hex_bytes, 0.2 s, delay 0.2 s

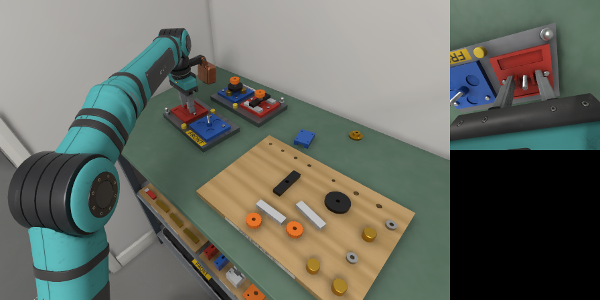R -175 516 795, 0 100 0, -61 0 79, 40. Camera 560, -6 68 73, 100 8 0

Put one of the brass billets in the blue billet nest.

81878563D807808800AA1
